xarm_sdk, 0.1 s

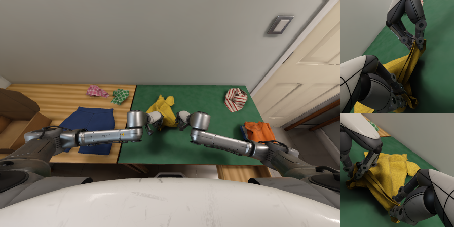R 470 -53 852, -5 16 -98, 94 33 0, 0, tips 18 48 134, 27 58 137, 3 50 134, -11 49 130. L 471 78 843, 1 -1 -100, -76 65 -1, 0, tips 17 -41 135, 26 -54 136, 4 -54 136, -11 -52 132. Base. Head 0 56. Camera 125 0 1498, 56 0 -83, 0 -100 0
right.set_servo_cartesian([470.3, -52.5, 852.4, 179.8, -10.0, 109.4])
right.set_gripper_position(0)
right.move_thumb(18.1, 47.8, 133.7)
right.move_index(27.1, 57.8, 136.8)
right.move_middle(2.9, 49.9, 134.2)
right.move_ring(-11.3, 48.9, 130.2)
left.set_servo_cartesian([470.8, 77.6, 842.6, -179.4, -0.2, -130.3])
left.set_gripper_position(0)
left.move_thumb(16.9, -41.0, 135.0)
left.move_index(26.2, -53.7, 135.5)
left.move_middle(4.1, -54.3, 136.1)
left.move_ring(-10.8, -52.1, 131.6)
base.move(0.0, 0.0, 0.0)
head.move(0.1, 56.1)

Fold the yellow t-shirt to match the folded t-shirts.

right.set_servo_cartesian([469.0, -53.7, 852.0, 180.1, -9.9, 109.7])
right.move_thumb(22.5, 82.7, 114.5)
right.move_index(18.7, 31.1, 123.7)
right.move_middle(5.7, 41.1, 128.4)
right.move_ring(-11.2, 51.6, 131.3)
left.set_servo_cartesian([471.0, 80.2, 840.7, -179.7, 0.0, -129.9])
left.move_thumb(21.9, -81.0, 114.0)
left.move_index(18.8, -32.2, 124.4)
left.move_middle(5.5, -40.5, 128.3)
left.move_ring(-10.9, -46.7, 129.0)
base.move(0.1, 0.2, 0.0)
